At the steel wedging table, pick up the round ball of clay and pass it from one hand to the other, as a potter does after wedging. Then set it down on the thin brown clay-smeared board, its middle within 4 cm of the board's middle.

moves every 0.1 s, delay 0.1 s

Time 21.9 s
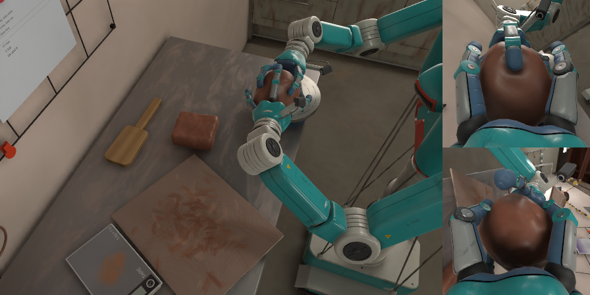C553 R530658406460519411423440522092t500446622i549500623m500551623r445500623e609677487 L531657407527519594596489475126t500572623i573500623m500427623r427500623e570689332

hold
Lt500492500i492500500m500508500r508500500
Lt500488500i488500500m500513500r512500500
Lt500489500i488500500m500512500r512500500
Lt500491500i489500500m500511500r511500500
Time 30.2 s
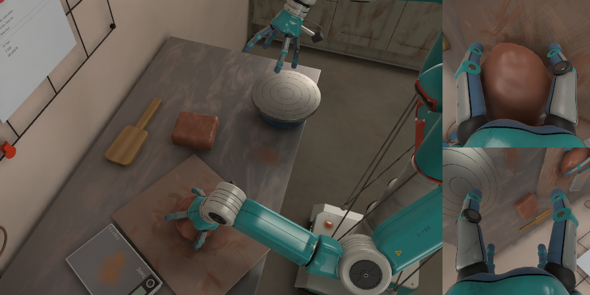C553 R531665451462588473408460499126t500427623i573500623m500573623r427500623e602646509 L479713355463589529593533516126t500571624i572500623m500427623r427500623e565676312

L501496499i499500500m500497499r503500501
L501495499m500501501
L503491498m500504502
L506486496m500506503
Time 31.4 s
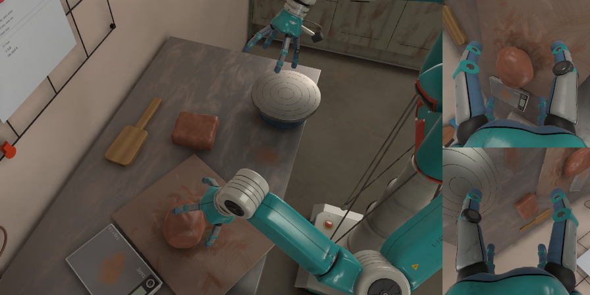C553 R532664451462588473408460499126t500427623i573500623m500573623r427500623e602646509 L489689348463588529593534516126t500573623i573500623m500427623r427500623e567669301

L508478494
L505485496e500497498
L503492498
hold
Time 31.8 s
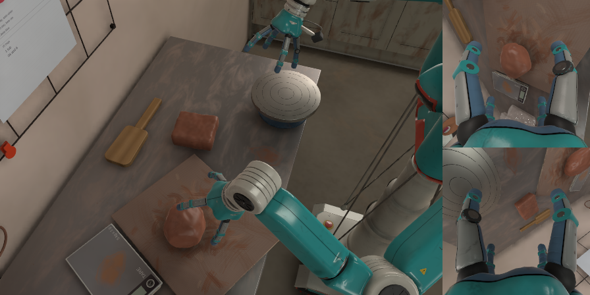C553 R532665451462588473408460499126t500427623i573500623m500573623r427500623e602646509 L492679345463588529593534516126t500573623i573500623m500427623r427500623e567666298

hold
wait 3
L500499499
hold
L500498500
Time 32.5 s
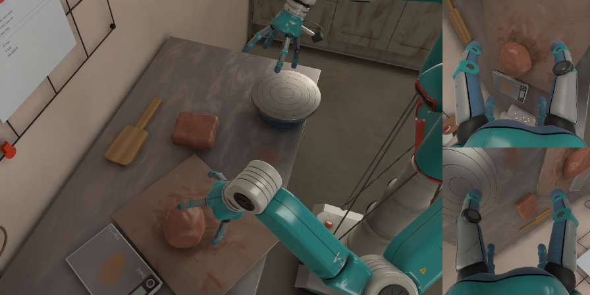C553 R531665451462588473408460499126t500427623i573500623m500573623r427500623e602646509 L492679345463588529593533516126t500573623i573500623m500427623r427500623e567666298

hold
hold
hold
hold
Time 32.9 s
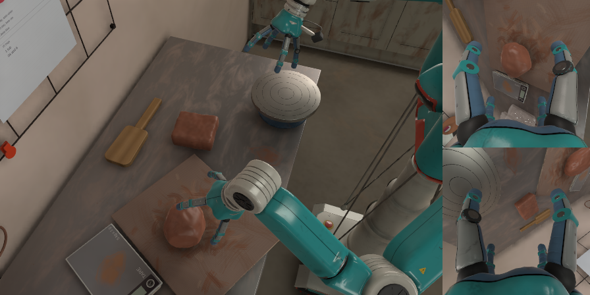C553 R531665451462588473408460499126t500427623i573500623m500573623r427500623e602646509 L492679345463588529593533516126t500573623i573500623m500427623r427500623e567665298

hold
hold
hold
hold
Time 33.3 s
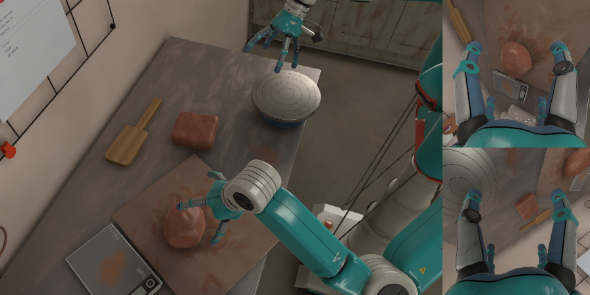C553 R531665451462588473408460499126t500427623i573500623m500573623r427500623e602646509 L492679345463588529593533516126t500573623i573500623m500427623r427500623e567665298

done
